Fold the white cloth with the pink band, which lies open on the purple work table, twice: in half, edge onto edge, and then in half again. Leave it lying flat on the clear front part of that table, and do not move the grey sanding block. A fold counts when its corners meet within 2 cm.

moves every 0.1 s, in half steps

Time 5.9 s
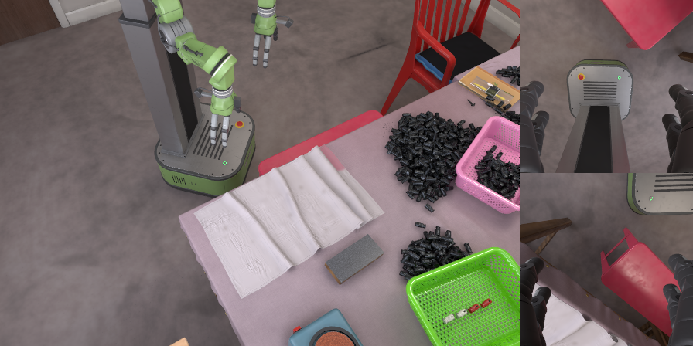C557 R476741453500600500527500596126t518426647i518574647m482574647r482426647e436702515 L509730530500600500473500404126t518574647i518426647m482426647r482574647e472685595

R500498502 Lt500499500i500501500m500501500r500499500
R510486492496492502500t500506500i500494500m500494500r500506500 L504490490498502496500t500494500i500506500m500506500r500494500
R526466480490478506500t500512500i500489500m500489500r500511500 L512478476494506490500t500488500i500512500m500512500r500488500
R540450469486468510500t500511500i500489500m500489500r500511500 L520468464490508486500t500489500i500511500m500511500r500489500
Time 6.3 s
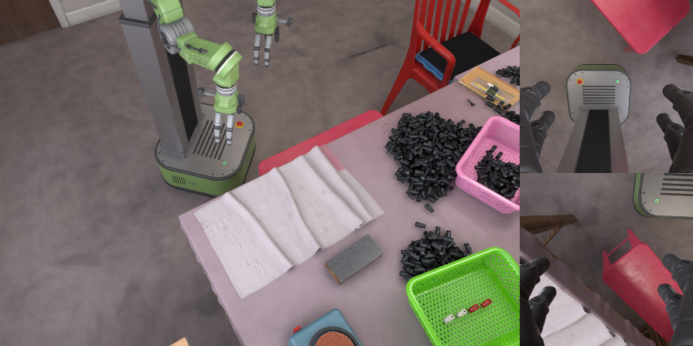C557 R479737450497600495517505598114t518435647i518565647m482565647r482435647e438701513 L511727527504600498471499404113t518565647i518435647m482435647r482565647e472684594

R544446465484464510500t500509499i500490499m500490499r500510499 L523466460490508484500t500491500i500511500m500511500r500489500
R544446465482464510500t500506500i500489500m500489500r500511500 L521466458490508484500t500494500i500511500m500511500r500489500
R544446467482466510500t500505500i500489500m500489500r500511500 L521466460490508484500t500495500i500511500m500511500r500489500
R544446467484466510500t500505500i500488500m500488500r500512500 L519466460488508484500t500495500i500511500m500511500r500489500
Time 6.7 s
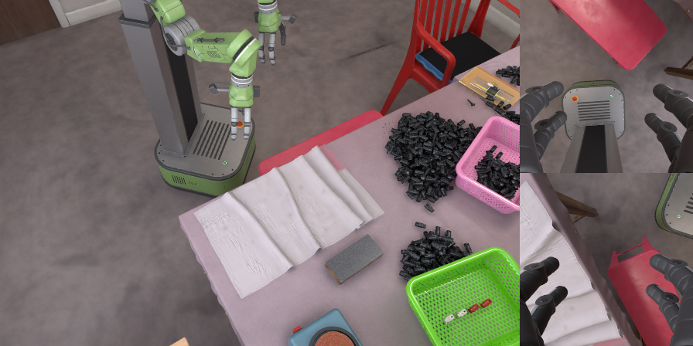C557 R488726442492598482492517598093t518444647i518552647m482552647r482448647e443695505 L516720518515598490465496406092t518556647i518448647m482448647r482552647e474684590

R544444467484466510500t500507500i500489500m500489500r500511500 L519466460488510484500t500493500i500511500m500511500r500489500
R542444467484464510500t500508500i500489500m500489500r500511500 L519466462488510484500t500492500i500511500m500511500r500489500
R544446467484464508500t500508500i500495500m500495500r500505500 L521466462490508484500t500492500i500504500m500504500r500496500
R544446467484466508500t500509500i500495500m500495500r500505500 L521466460490508482500t500492500i500504500m500504500r500496500
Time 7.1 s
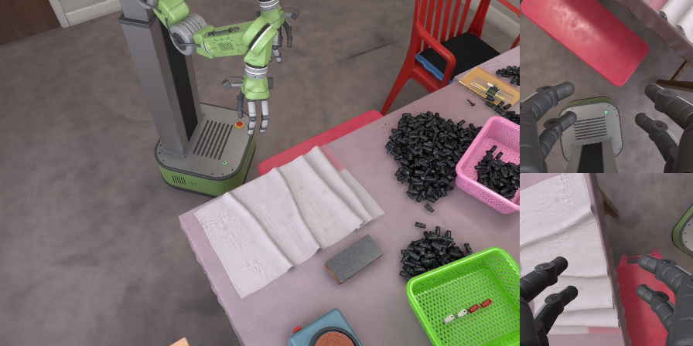C557 R497715434491595470466525591072t518453647i518542647m482542647r482458647e450690499 L520713509525595481458493409072t518547647i518458647m482458647r482542647e476684586

R544444469482466508500t500509500 L519466460490508482500t500491500
R542444469482466510500t500501500i500491499m500491499r500509499 L519466462488508484500t500499500i500509499m500509499r500491499
R542446469482464510500t500515497i500474494m500474494r500526494 L520466464488508484500t500485497i500527494m500527494r500473494
R544446469484464510500t500504499i500495499m500495499r500505499 L519466462488508484500t500497500i500504500m500504500r500496500
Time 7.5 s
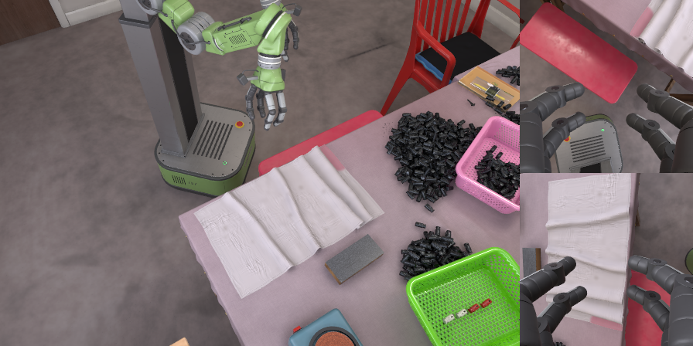C557 R506704427492590457443531576044t518465646i518525644m482525644r482475644e457686495 L525707500534590473452491413045t518535646i518475644m482475644r482525644e477684581

R544446469484466508500t500501500i500508501m500508501r500492501 L519466462490510484500i500492501m500492501r500508501
R544446469484466508500 L521468462490510484500t500505501
R544446469482464510500t500497501 L521468462490508484500
R544444471482464510500 L519466462488508484500
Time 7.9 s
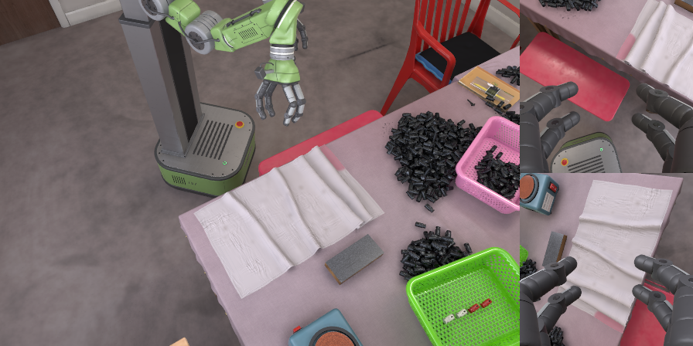C557 R516693419498584446424534555060t518462647i518538646m482538646r482462646e463682491 L530700491541584464446491416061t518539647i518462647m482462647r482538647e478683577

R544444471484466510500 L520468464488508484500
R544444471484466508500i500501500m500501500r500499500e520472488 L520468464488508484500e504504492
R544446469482466508500 L519468462490508484500
R544446471482464508500 L519466462490510482500
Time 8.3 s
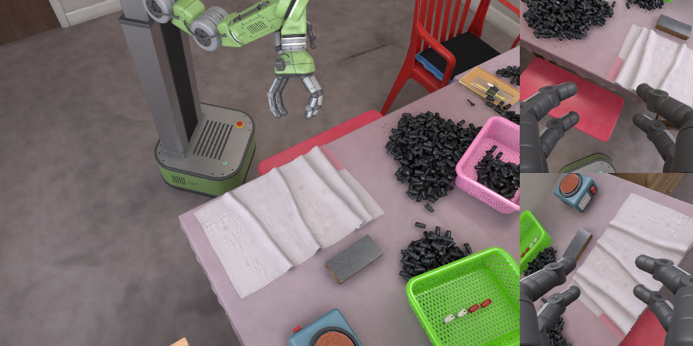C557 R526682412506578437411532531062t518461647i518539646m482539646r482461646e469677488 L534693482548576456440491420061t518539647i518461647m482461647r482539647e479683573

R544448471484464510500 L519468462488510482500
R544444471484464510500 L520468464488508484500
R542444471482464508500 L522466464488508484500
R542446471482464508500 L522468464490508484500
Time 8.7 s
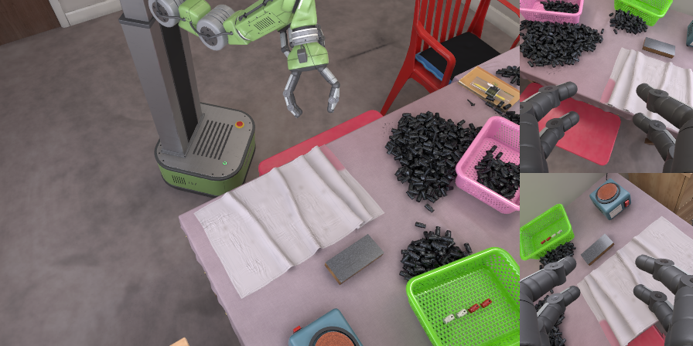C557 R535671406517571432404527504062t518461647i518539646m482539646r482461646e474673485 L539687474553566447434492425061t518539647i518461647m482461647r482539647e481683570

R542446471482466508500 L520468464490508484500
R544446473484466508500 L520468464488510484500
R544444473484464508500 L520468464488510484500
R544446473484464510500 L522468464488508484500
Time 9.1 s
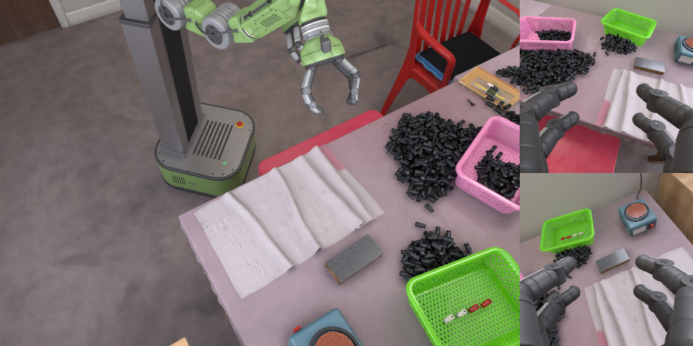C557 R545660399529565430404519477062t518461647i518539646m482539646r482461646e478668480 L544680465556556439429494430061t518539647i518461647m482461647r482539647e483682566

R542446471482464510500 L520468464490508484500
R542446473482464508500 L519468462490508482500
R542446473484464508500 L519468462488510482500
R542446473484466508500 L520468464488510484500
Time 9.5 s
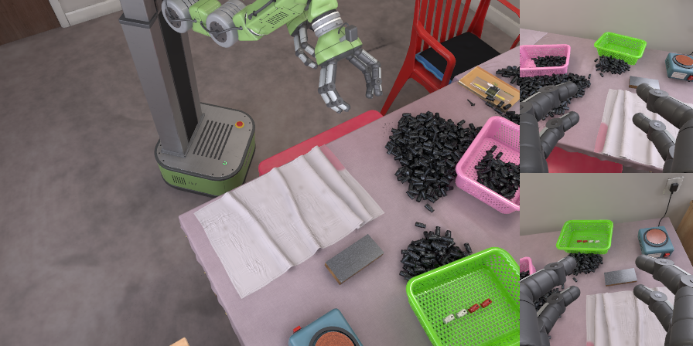C557 R554649393542560432412508452062t518461647i518539646m482539646r482461646e482662474 L548673456558544432424498435061t518539647i518461647m482461647r482539647e485682562

R542446473482466510500 L522470466490508484500
R532458482486472506500 L516478474492506488500
R512478492494486502500 L506486490
R500494502
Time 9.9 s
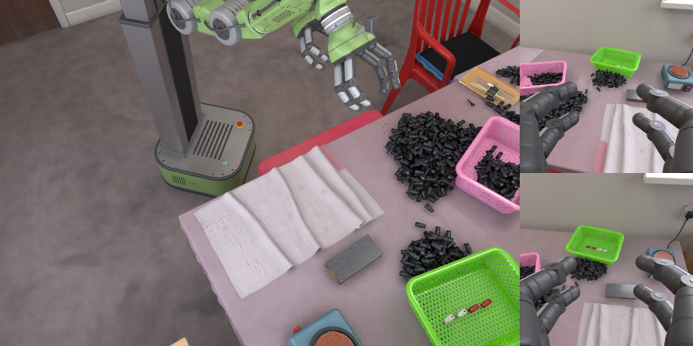C557 R560642389549558435420500440062t518461647i518539646m482539646r482461646e485656469 L551670451558538428422500437061t518539647i518461647m482461647r482539647e487681560

hold
hold
hold
hold
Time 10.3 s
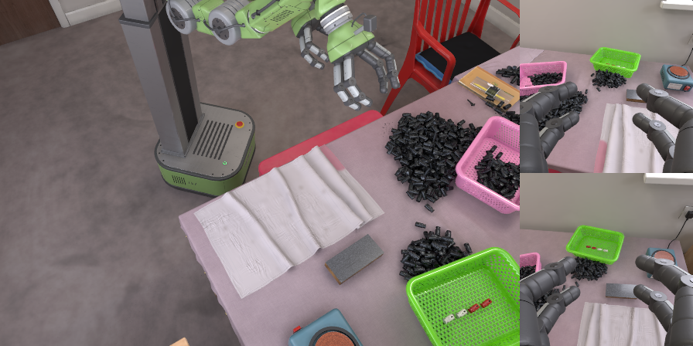C557 R560642389550557435420500440062t518461647i518539646m482539646r482461646e485656469 L551670452558538428422500437061t518539647i518461647m482461647r482539647e486681560

R498498504
L498498504
hold
hold
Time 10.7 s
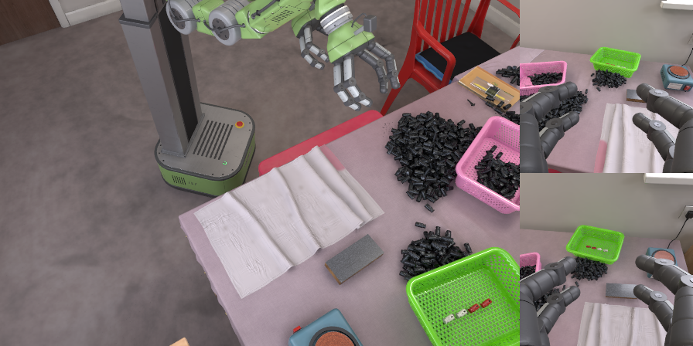C557 R560642389550557435420500440062t518461647i518539646m482539646r482461646e485656469 L551670452558538428422500437061t518539647i518461647m482461647r482539647e486681560

hold
R498498504e500498500 Le502502498
R498502504e500502500 L498502502e502506498
R498510504e502510498 L498510504e502512498
R498516502e502518498 L498518504e502520498
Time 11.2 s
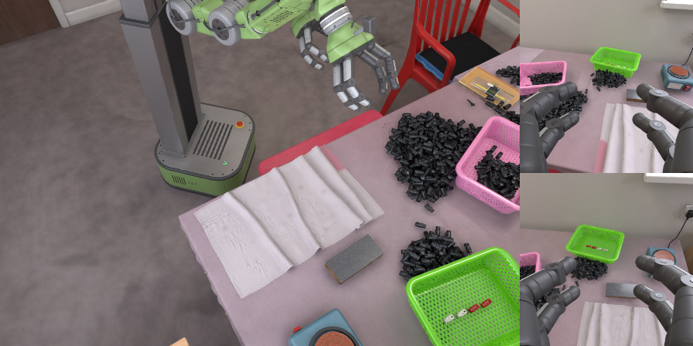C557 R560643390550557435420500440062t518461647i518539646m482539646r482461646e484657470 L551671452558538428422500437061t518539647i518461647m482461647r482539647e486682560

R498524502e502526498 L500526504e502526498
R498530504e502532498 L500532502e502530500
R498538504e500538500 L498540502e500534502
R498538504e498536502 L498538502e500534500
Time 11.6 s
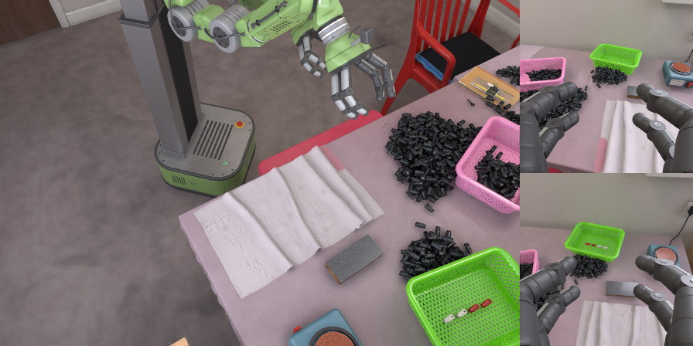C557 R560649390550557435420500440062t518461647i518539646m482539646r482461646e484664470 L551676452558538428422500437061t518539647i518461647m482461647r482539647e486689560

R498532502e500532500 L498532502e500532500
R498528502e502528498 L498526504e502530498
R498530504e502530498 L498530504e502532500
R498532504e500532500 L498532502e502532500
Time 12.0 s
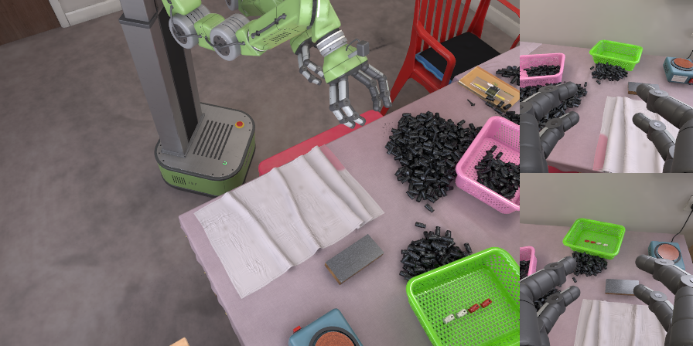C557 R560657390550557435420500440062t518461647i518539646m482539646r482461646e484670470 L551685452558538428422500437061t518539647i518461647m482461647r482539647e486695560

R498528504e502530498 L498528502e502530498
R498528502e502530498 L498528502e502530498
R498528502e502530498 L498528504e502530498
R498528504e502530498 L498528504e502530498
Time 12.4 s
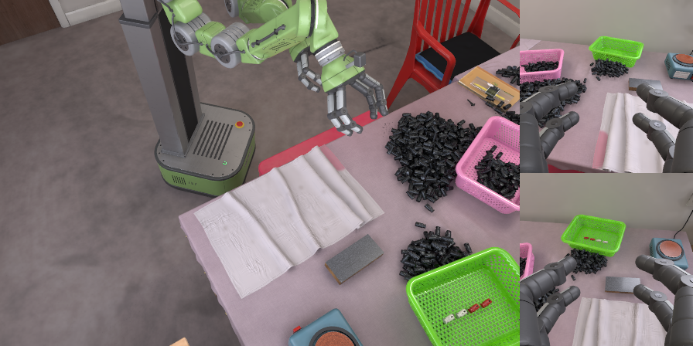C557 R560664389550557435420500440062t518461647i518539646m482539646r482461646e484677470 L551691452558538428422500437061t518539647i518461647m482461647r482539647e486702560

R498528504e502532498 L498528502e502530500
R498530504e502532498 L500530502e502530500
R498530502e500530498 L500530502e502530498
R498524502e502526498 L498526504e502530498
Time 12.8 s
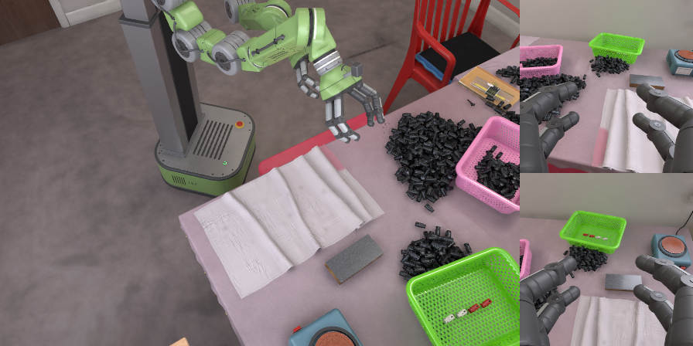C557 R560671390550557435420500440062t518461647i518539646m482539646r482461646e484683470 L551698452558538428422500437061t518539647i518461647m482461647r482539647e486708560

R498524502e502528498 L498526504e502530498
R498526504e502530498 L498528502e502530498
R498530504e502532500 L498530502e502530498
R498530504e502532498 L498530502e502530500
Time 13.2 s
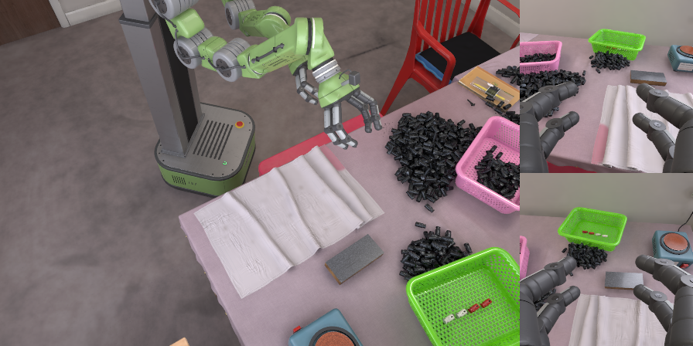C557 R560676390550557435420500440062t518461647i518539646m482539646r482461646e484690470 L551704452558538428422500437061t518539647i518461647m482461647r482539647e486715560

R498530502e502532498 L498530502e502530500
R498526502e502528498 L498528502e502530498
R498526502e502528498 L498528504e502530498
R498528504e502530498 L498528504e502530500
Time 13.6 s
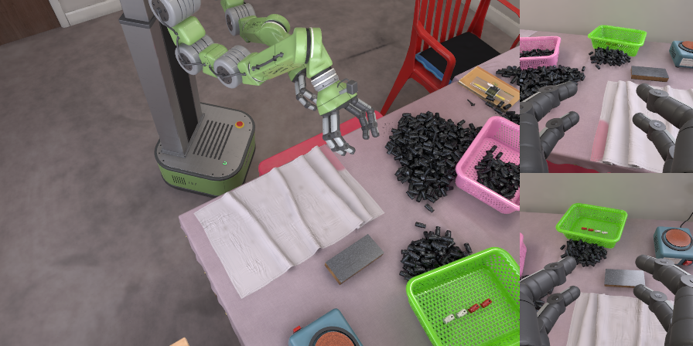C557 R560683390550557435420500440062t518461647i518539646m482539646r482461646e484696470 L551710452558538428422500437061t518539647i518461647m482461647r482539647e486721560

R498532504e502532500 L500530502e502530500
R500528504e502530498 L500528502e502528498
R500526502e502528498 L500528502e502528498
R498524502e502526498 L498526502e502528498
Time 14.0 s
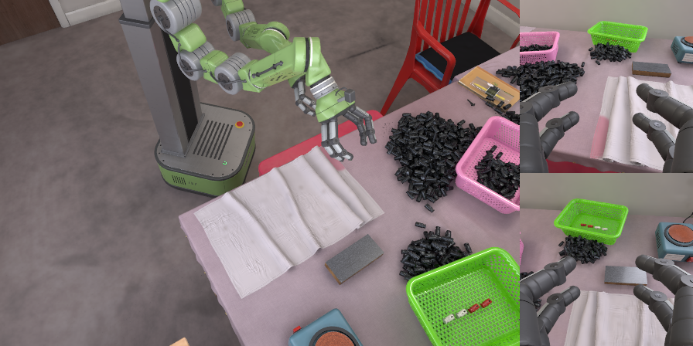C557 R560689390550557435420500440062t518461647i518539646m482539646r482461646e484702470 L551716452558538428422500437061t518539647i518461647m482461647r482539647e486727560

R498528502e500528500 L498526502e502530500
R498526502e502528498 L498524504e502528498
R498526504e502528498 L498528504e502528500
R498524504e502526498 L498526502e502526500
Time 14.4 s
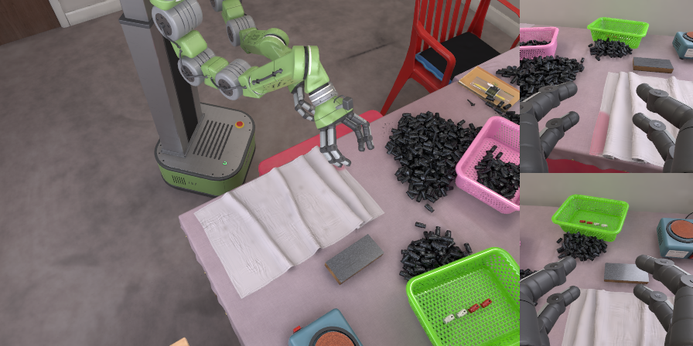C557 R560695390550557435420500440062t518461647i518539646m482539646r482461646e484708470 L551722452558538428422500437061t518539647i518461647m482461647r482539647e486733560

R498526504e502528500 L498528502e502526500
R498524502e502526498 L498524502e502526498
R498526502e502526498 L498526502e502528498
R498526502e502528498 L500526502e502528498
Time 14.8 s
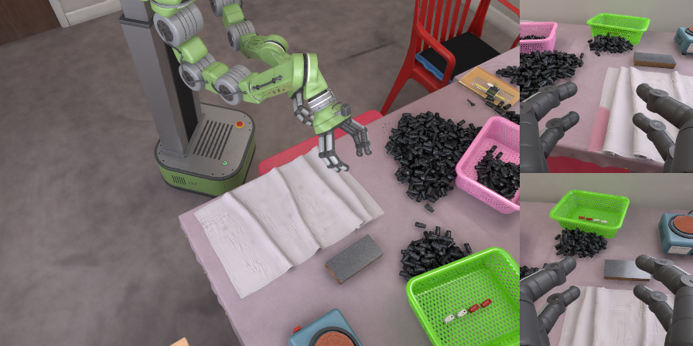C557 R560701390550557435420500440062t518461647i518539646m482539646r482461646e484714470 L551728452558538428422500437061t518539647i518461647m482461647r482539647e486739560

R498528502e502530498 L500528502e502528500
R498524502e502526498 L498524502e502526498
R498522502e502524498 L498524502e502526498
R498524504e502526500 L498524504e502526500
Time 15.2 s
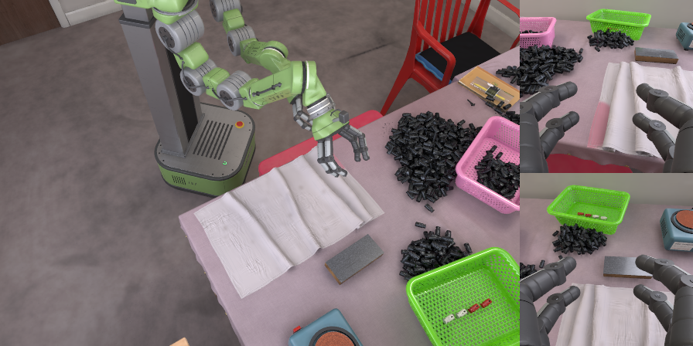C557 R560706390550557435420500440062t518461647i518539646m482539646r482461646e484720470 L551734452558538428422500437061t518539647i518461647m482461647r482539647e486744560

R498526504e502526500 L500526504e502526500
R500522504e502524498 L498522502e502524498
R500520502e502522498 L498522502e502524498
R498522502e502524498 L498522502e502524498
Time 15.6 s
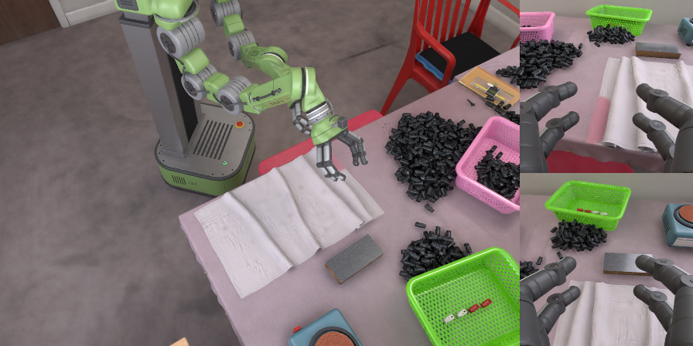C557 R560712390550557435420500440062t518461647i518539646m482539646r482461646e484725470 L551739452558538428422500437061t518539647i518461647m482461647r482539647e486750560

R498524502e500526498 L500526502e502526500
R498524502e502526498 L500524502e502526498
R498524502e502526498 L498524502e502526498
R498524502e502526498 L498522502e502526498
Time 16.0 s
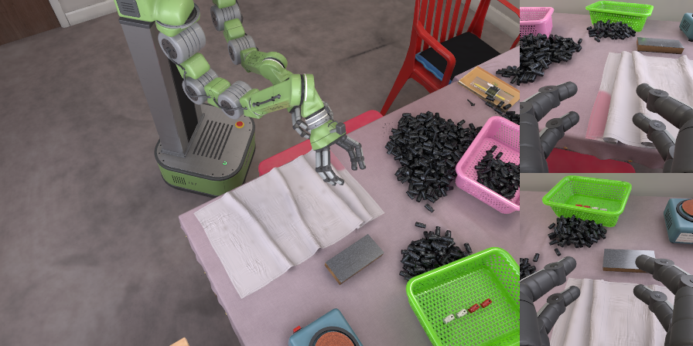C557 R560717390550557435420500440062t518461647i518539646m482539646r482461646e484730470 L551744452558538428422500437061t518539647i518461647m482461647r482539647e486755560

R498524502e502526500 L498526502e502526500
R498522504e502524500 L498524502e502524500
R498522504e502524500 L498524502e502524500
R500522502e502524498 L498520502e502524498
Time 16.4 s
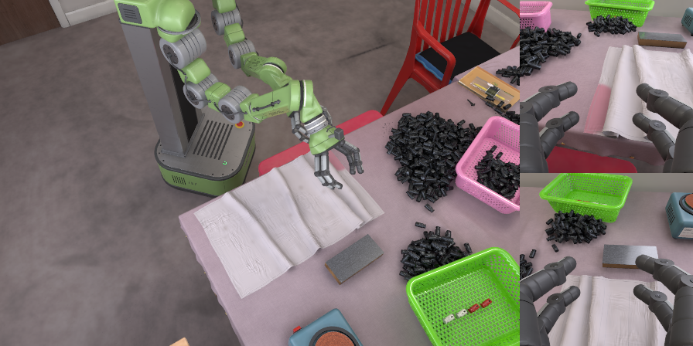C557 R560722390550557435420500440062t518461647i518539646m482539646r482461646e484736470 L551750452558538428422500437061t518539647i518461647m482461647r482539647e486760560

R500524502e502524498 L500522502e502526498
R498522502e502524498 L500522502e502524498
R498516502e502520498 L500518502e502522498
R498508502e504514496 L498510504e502518498
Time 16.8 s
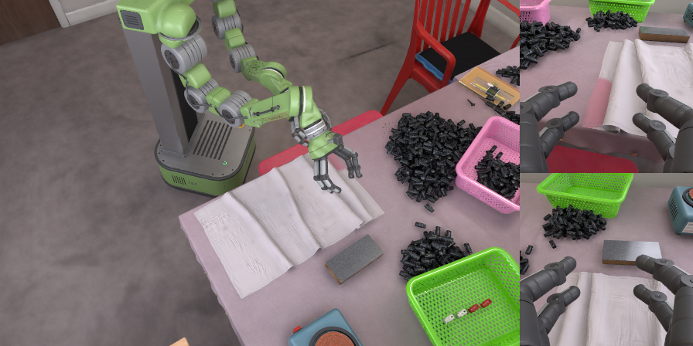C557 R560727390550557435420500440062t518461647i518539646m482539646r482461646e484740470 L551754452558538428422500437061t518539647i518461647m482461647r482539647e486765560

Re502506498 Le502508498
Re502502498 Le502502498
hold
hold
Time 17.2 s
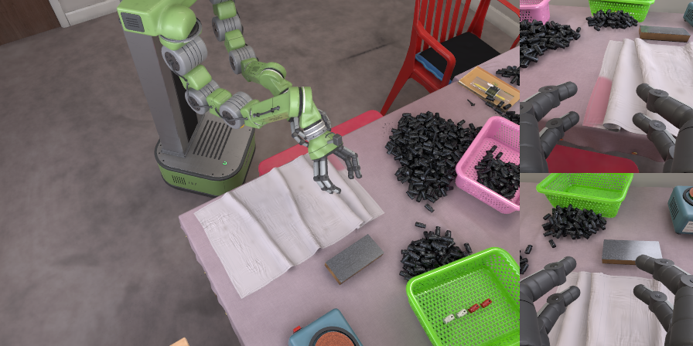C557 R560728390550557435420500440062t518461647i518539646m482539646r482461646e485741469 L551755452558538428422500437061t518539647i518461647m482461647r482539647e487767560

hold
L504514484500512500500
L510526470500524500500
L510532474498522498500
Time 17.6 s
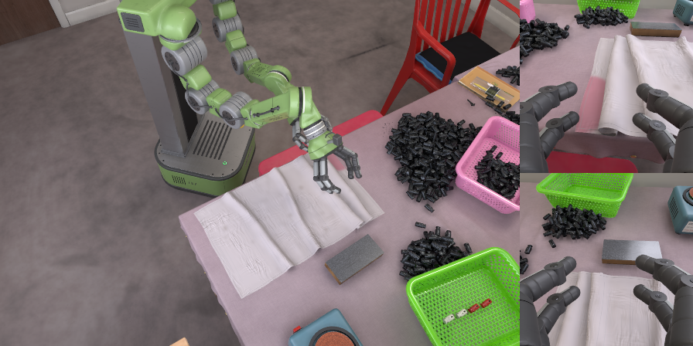C557 R560728390550557435420500440062t518461647i518539646m482539646r482461646e485741469 L552758448551538423416500445061t518539647i518461647m482461647r482539647e488767559

L506530486498514498500
L500528494
L500520500
L498516502
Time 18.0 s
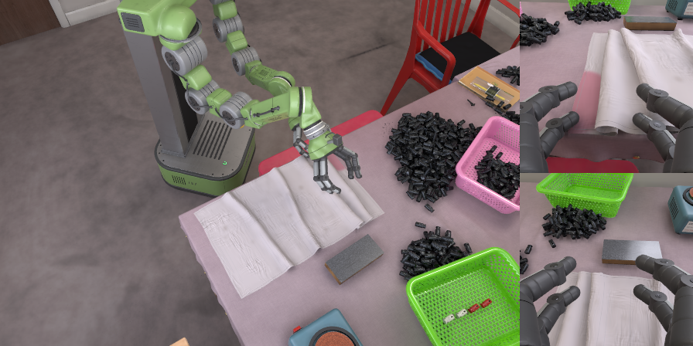C557 R560728390550557435420500440062t518461647i518539646m482539646r482461646e485741469 L552764446548537420414500449061t518539647i518461647m482461647r482539647e489768560

L500512502
hold
hold
hold
L502506502t500503500i500497500m500497500r500503500
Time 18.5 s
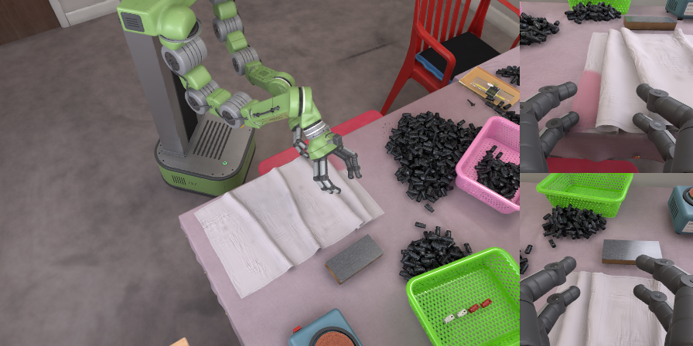C557 R560728390550557435420500440062t518461647i518539646m482539646r482461646e485741469 L552764446548537420414500449062t518539647i518461647m482461646r482539646e489769560

L504504504m500496500r500504500
L504504506t500505500i500495500m500493500r500507500
L504504506t500502500i500498500
L504504504t500504500i500495500m500491500r500508500
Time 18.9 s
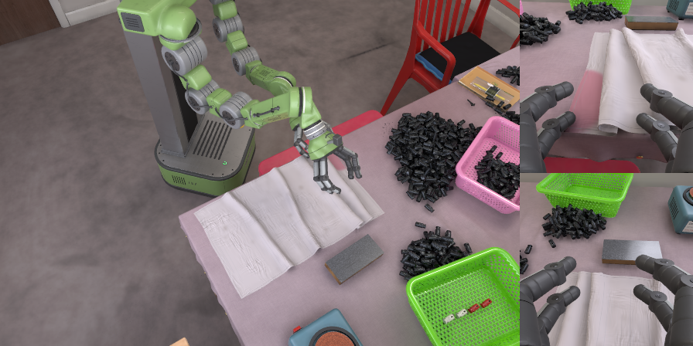C557 R560728390550557435420500440062t518461647i518539646m482539646r482461646e485741469 L553764447548537420414500449070t518543647i518457647m482456646r482544646e490769560

L504504504t500502500i500497500
L504504504t500505500i500494500m500490500r500510500
L504504506t500503500i500497500m500494500r500507500
L504504506t500506500i500494500m500491500r500510500
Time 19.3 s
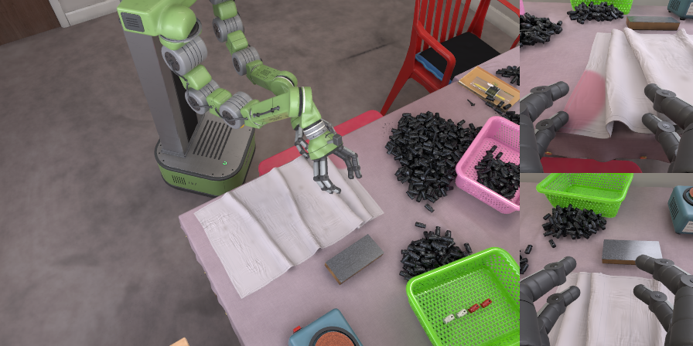C557 R560728390550557435420500440062t518461647i518539646m482539646r482461646e485741469 L554764447548537420414500449079t518548647i518452647m482449647r482551646e490769561

L504504504t500503500i500497500m500494500
L504504504t500505500i500494500m500492499r500510500
L504504504t500503500i500497500m500495499r500507500
L504504506t500505500i500495500m500493499r500509499
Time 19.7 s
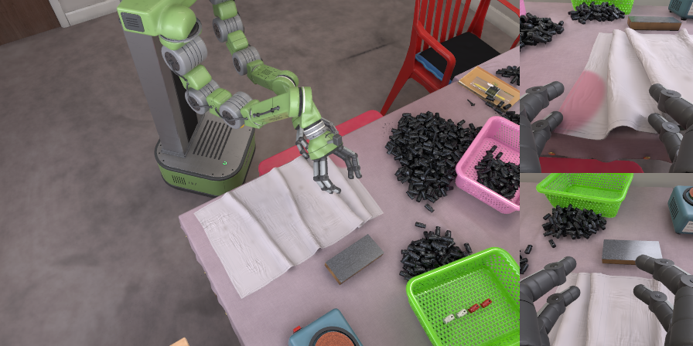C557 R560728390550557435420500440062t518461647i518539646m482539646r482461646e485741469 L555764448548537420414500449089t518553647i518447647m482442646r482557647e491769561

L502502506t500504500i500496500
L502496504r500505499
L500488502t500495500i500503500m500502500r500500499
L506476506t500489500i500509500m500511501r500491501
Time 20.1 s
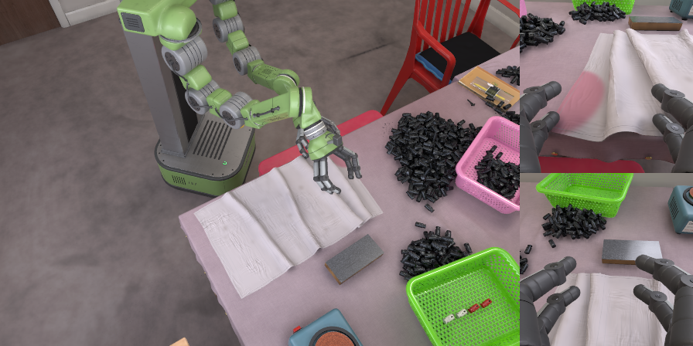C557 R560728390550557435420500440062t518461647i518539646m482539646r482461646e484741469 L556763448548537420414500449091t518553647i518446647m482440646r482561646e491769561

L512470510t500489500i500512500m500514501r500487501
L518478514t500494500i500512500m500513501r500486501
L520488516i500512500m500512500r500488500
L522494516t500499500i500512500m500511500r500489500
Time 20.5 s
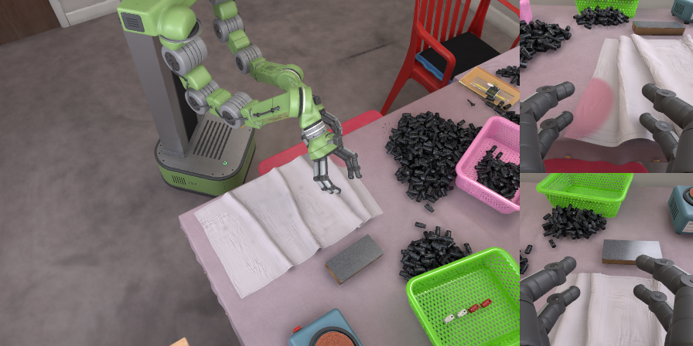C557 R560728390550557435420500440062t518461647i518539646m482539646r482461646e485741469 L560759451548537420414500449068t518545647i518460647m482456647r482545647e493767561

L520496516t500497500i500512500m500511500r500489500
L516498512t500494500i500512500m500512500r500488500
L512498510t500491500i500512500m500512500r500488500
Lt500489500i500505500m500512500r500488500
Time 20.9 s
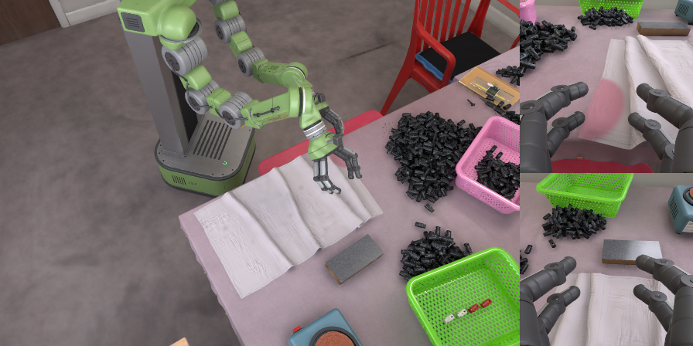C557 R560728390550557435420500440062t518461647i518539646m482539646r482461646e484741469 L563759453548537420414500449050t518539647i518473647m482468647r482533647e495770560

Lt500488500i500505500m500506500r500489500
Lt500488500m500506500r500494500
Lt500498499i500503499m500503499r500498499
Lt500490497i500517495m500518495r500484495
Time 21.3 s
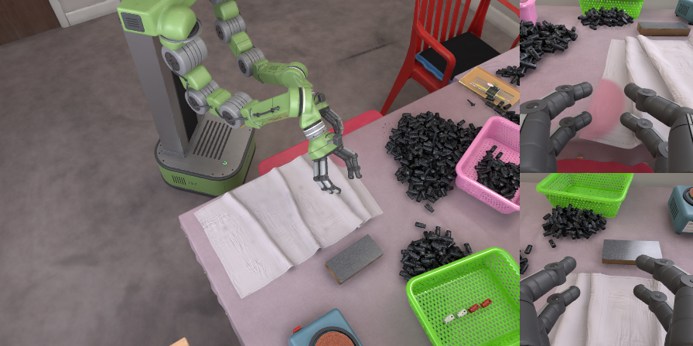C557 R560728390550557435420500440062t518461647i518539646m482539646r482461646e484741469 L563759453548537420414500449032t518527646i518478646m482477646r482524646e495770560

L500500502t500496500i500501500m500502500r500498500
L502510506t500490498i500511497m500511497r500488497
L504516510t500501501i500492502m500493502r500506502
L502518510500498498500
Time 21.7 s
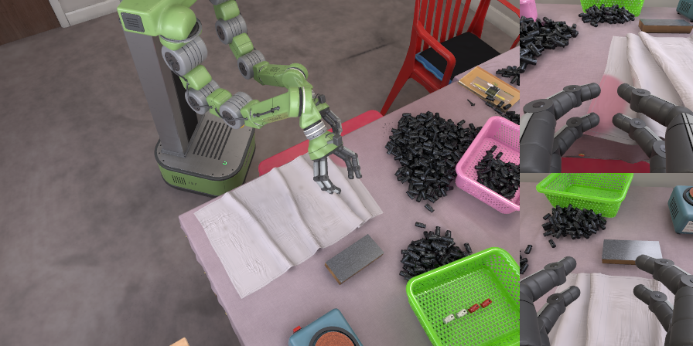C557 R560728390550557435420500440062t518461647i518539646m482539646r482461646e484741469 L564762454548537421414501448020t518520646i518484645m482483645r482517645e496773560

L500516506i500492502m500493502
L498514502500500500500
L498508502t500498500i500501500m500501500r500499500
L498504502t500493498i500510497m500510497r500490497
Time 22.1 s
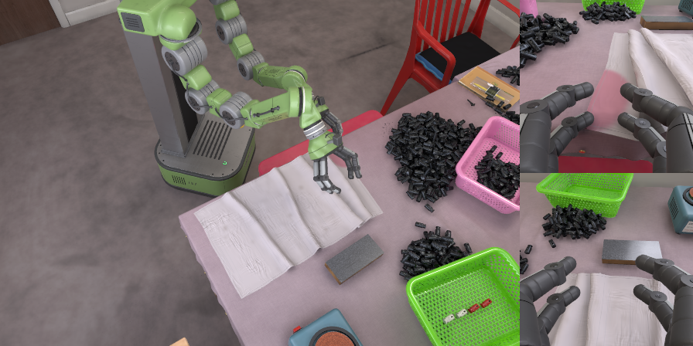C557 R560728390550557435420500440062t518461647i518539646m482539646r482461646e484741469 L564764454549537421415501448025t518521646i518479646m482479646r482521646e495775561

L496504500t500499500i500502500m500502500r500498500
Lt500499500i500502500m500502500r500498500
L496502500t500491498i500512496m500513496r500487496
L496502500t500500501i500500501m500500501r500501501
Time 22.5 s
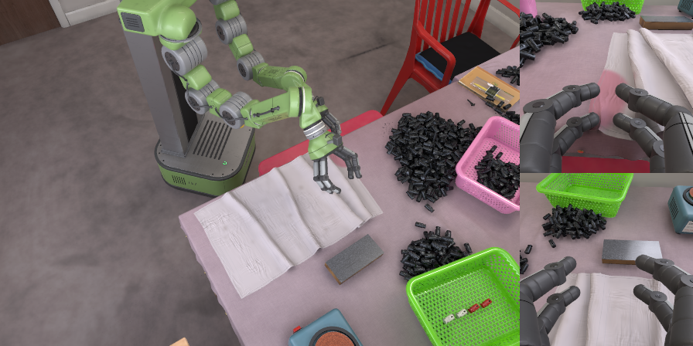C557 R560728390550557435420500440062t518461647i518539646m482539646r482461646e484741469 L564764454549537421415501448015t518517645i518485645m482485645r482516645e495776561

L496502498t500498501i500502501m500502501r500498501
L496502500t500500501i500500501m500500501r500499501
L494502500t500489496i500514494m500514494r500487495
L494504498t500499500i500500501m500500501r500501501
